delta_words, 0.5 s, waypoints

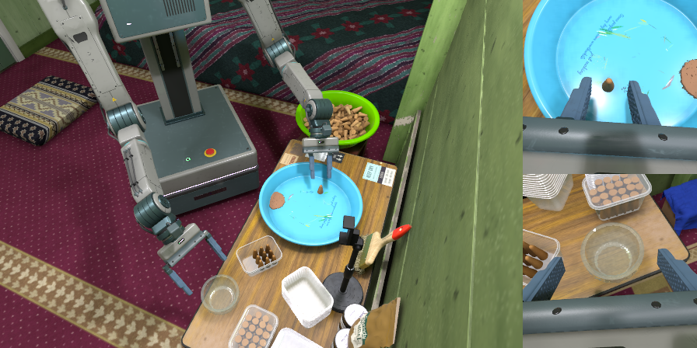R -182 825 385, 58 64 -50, -66 0 -75, 110. L 154 858 731, 1 74 -67, -100 0 -2, 42. Camera 927, -4 76 65, 100 5 0

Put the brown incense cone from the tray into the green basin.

R right 0 L right 1 down 42 near 22 tipaway 0 close 6
